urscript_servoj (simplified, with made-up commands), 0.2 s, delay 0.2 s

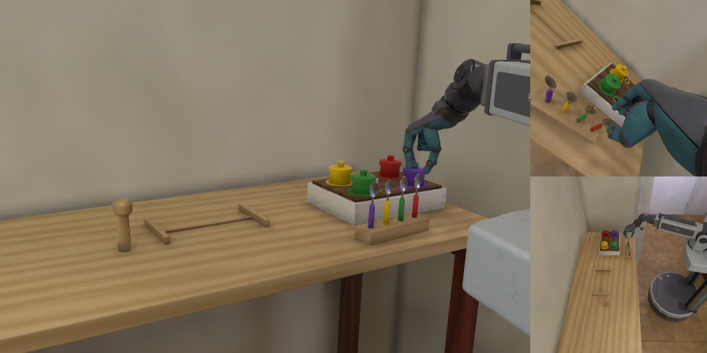R joints 11 90 16 20 -57 -33, 641 -50 152, 1 0 -100, 96 28 1, 28, tips 15 26 122, 24 69 123, 7 69 123, -8 32 78, -19 32 70. Torso joints 713. Base. Camera -462 670 464, 92 -30 -26, -31 -95 2
servoj([0.1948, 1.5662, 0.016, 0.3404, -0.9935, -0.5768])
rq_move(179)
set_thumb([0.015, 0.026, 0.122])
set_index([0.024, 0.069, 0.123])
set_middle([0.007, 0.069, 0.123])
set_ring([-0.008, 0.032, 0.078])
set_little([-0.019, 0.032, 0.070])
set_torso([0.713])
set_base([0.000, 0.000, 0.0000])

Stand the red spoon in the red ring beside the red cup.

servoj([0.1935, 1.4369, 0.022, 0.3732, -0.8728, -0.6313])
rq_move(210)
set_thumb([0.015, 0.031, 0.122])
set_index([0.024, 0.061, 0.122])
set_middle([0.007, 0.064, 0.123])
set_ring([-0.009, 0.032, 0.077])
set_little([-0.018, 0.032, 0.070])
